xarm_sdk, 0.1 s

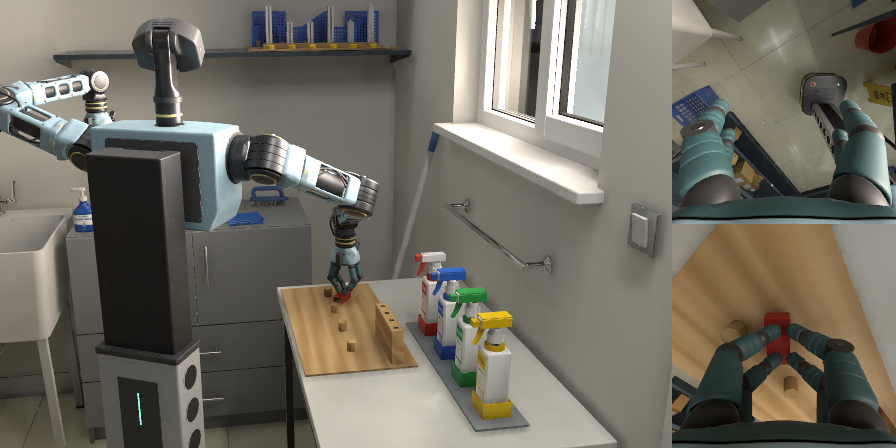R 510 -284 47, 0 0 -100, -12 -99 0, 5, tips 18 -11 131, 19 10 131, -19 11 131, -19 -10 131. L 341 411 435, 0 0 -100, 0 -100 0, 112, tips 19 66 131, 19 -66 131, -19 -66 131, -19 66 131. Base. Camera -1424 -888 840, 91 30 -28, 31 -95 0
right.set_servo_cartesian([509.5, -284.0, 47.0, -179.9, 0.2, -6.9])
right.set_gripper_position(35)
right.move_thumb(18.1, -10.6, 131.0)
right.move_index(18.6, 10.1, 131.2)
right.move_middle(-18.6, 10.5, 131.2)
right.move_ring(-18.6, -10.2, 131.1)
left.set_servo_cartesian([341.3, 410.9, 435.4, 179.9, 0.1, 0.0])
left.set_gripper_position(850)
left.move_thumb(18.6, 66.1, 131.0)
left.move_index(18.6, -66.1, 131.0)
left.move_middle(-18.6, -66.1, 131.0)
left.move_ring(-18.6, 66.1, 131.0)
base.move(0.0, 0.0, 0.0)

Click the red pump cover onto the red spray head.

right.set_servo_cartesian([512.4, -289.7, 49.9, -180.1, 0.1, -6.9])
right.set_gripper_position(36)
right.move_thumb(19.1, -10.6, 131.0)
right.move_index(18.6, 10.4, 131.3)
right.move_ring(-18.6, -10.3, 131.3)
left.set_servo_cartesian([341.4, 410.5, 435.6, 180.0, 0.1, 0.0])
